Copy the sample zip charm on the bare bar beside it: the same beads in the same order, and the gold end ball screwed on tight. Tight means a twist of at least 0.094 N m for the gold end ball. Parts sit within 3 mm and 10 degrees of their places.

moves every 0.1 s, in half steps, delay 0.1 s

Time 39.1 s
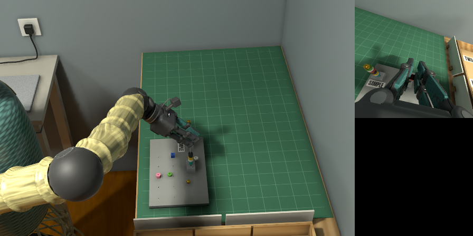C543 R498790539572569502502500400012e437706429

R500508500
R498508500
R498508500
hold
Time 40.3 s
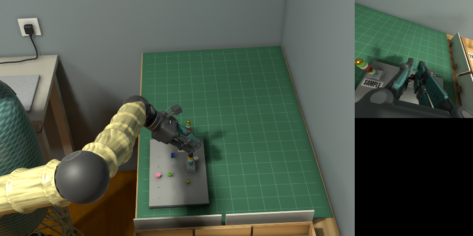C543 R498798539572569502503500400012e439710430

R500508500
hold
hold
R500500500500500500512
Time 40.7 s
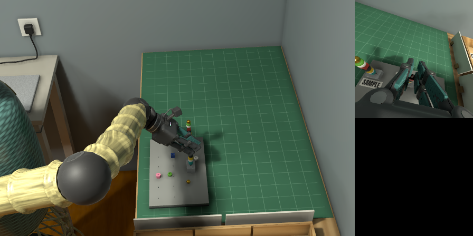C543 R498800539572569502503500400012e440711430

hold
hold
hold
R494496501500500502500
R484492500501498506500
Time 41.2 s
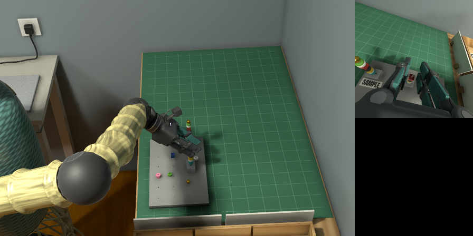C543 R498800539572569502503500400024e440711430

R484486498499496512500
R498482498500494518500
R512482501499494524500
R520484502497494530500
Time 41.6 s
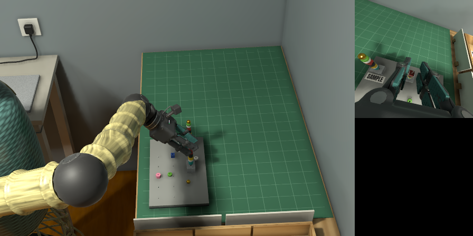C543 R496797539566575504505500400024e438710427

R524488501497492532500
R526494502497492532500
R528504504497492530500
R526516510497492530500
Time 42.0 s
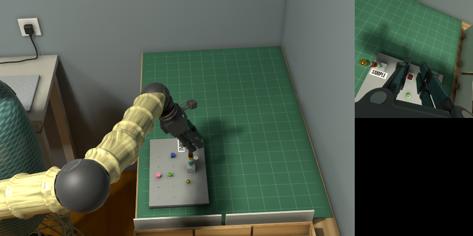C543 R501795539546589505511500401024e440713426

R523528516497492532500
R520540519495492532500
R515554526493492531500
R507566534493492529500
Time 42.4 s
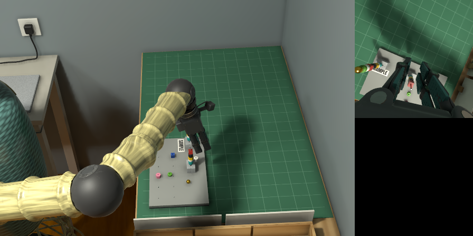C543 R506800542523597504517500401024e446724431

R502566537494492525500
R497556532496494520500
R495536521497498512500
R496514509
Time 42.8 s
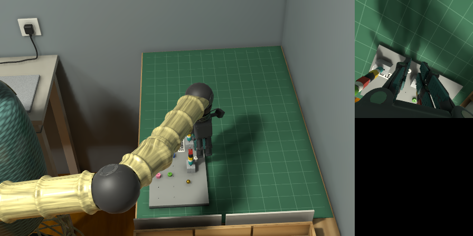C543 R507814549503600501522500403024e453736443

hold
hold
hold
R500514502
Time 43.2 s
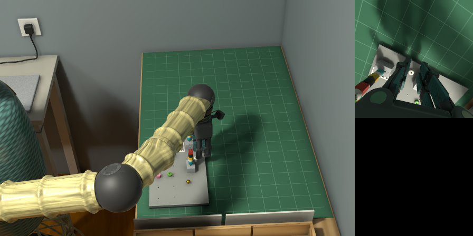C543 R507816550501600500522500403024e453737445

R498528502500500502500
R498528502
R500520500
R498512498
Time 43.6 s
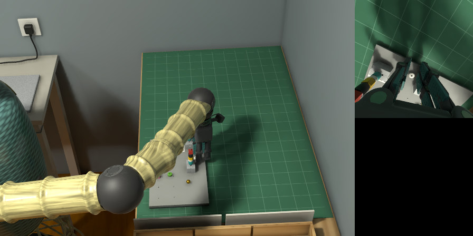C543 R506821551500600500522500403024e454740445

hold
hold
hold
R500500502500500500486
hold
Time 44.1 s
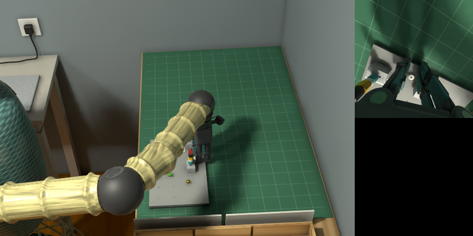C543 R506822550501600500522500403024e454741445

R500500500
hold
R500486500
R502464502
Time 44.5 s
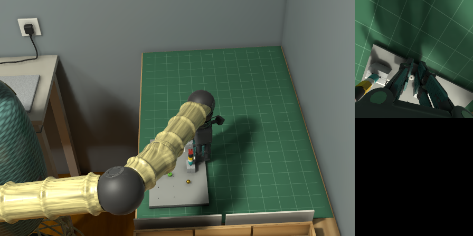C543 R506822551501600500522500403015e454741445

R501440504
R495420505
R485410503
R477412495
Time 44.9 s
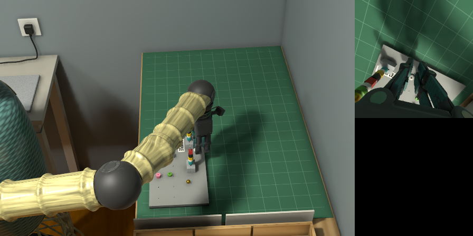C543 R506810551501600500522500403015e453734445

R473428486
R472448477
R476470472
R479486466
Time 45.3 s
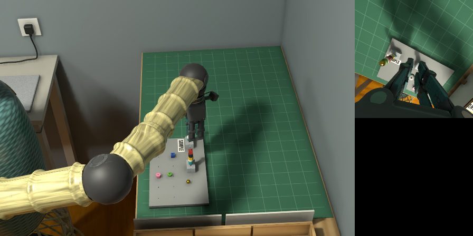C543 R500794549501600500522500403015e449725441

R483496465e492500461
R487504466
R493508476
R498504489
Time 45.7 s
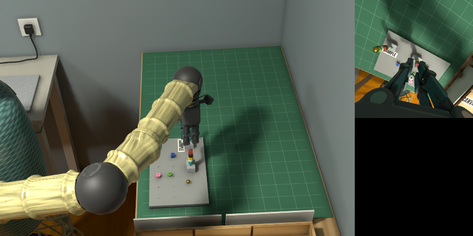C543 R496793541501600500522500403015e447724433

R500500498
hold
hold
R512500501
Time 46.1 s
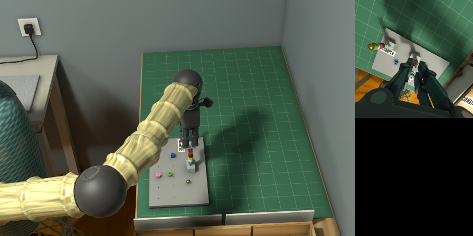C543 R496793540500600500522500403015e446724431

R522500501
R524502501
R520502502
R512502501
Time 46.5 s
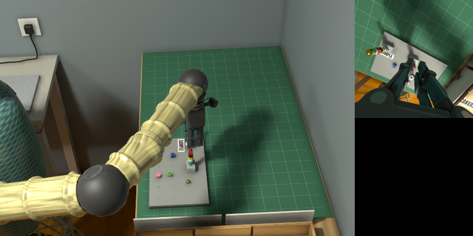C543 R501793540500600500522500403015e447725433

R506504501
R502506500
R500510500
R500516500
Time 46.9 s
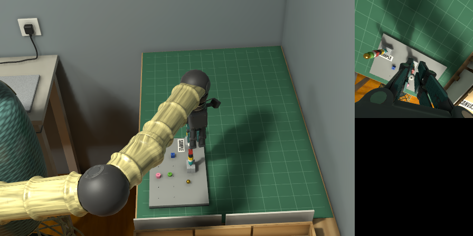C543 R502795540501600500522500403015e448726434

R500522502
R498522502
R498518500
R500510500
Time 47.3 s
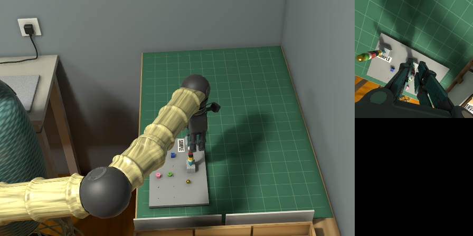C543 R502799540500600500522500403015e448728434

hold
hold
hold
R500500500500500500510
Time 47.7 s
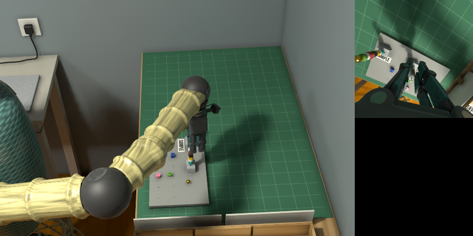C543 R502800540501600500522500403015e449728434

hold
hold
hold
R492498498501500496500
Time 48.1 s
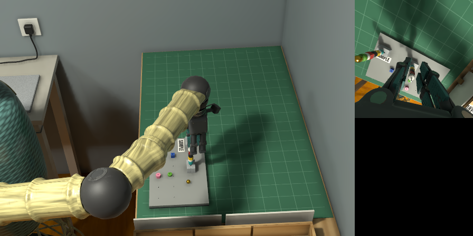C543 R502800540500600500522500403025e449728434

R479494495502500492500
R475490494503502488500
R480488496504504482500
R484490496505504479500
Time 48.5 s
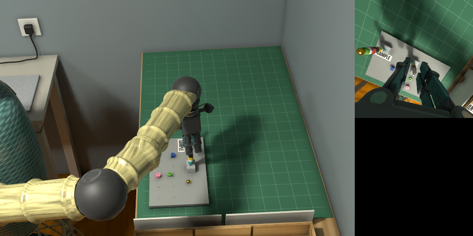C543 R498799539508600502521500402025e447726430

R484492496505504477500
R482494496505504477500
R479498495506504475500
R475502494505504470500e480472479
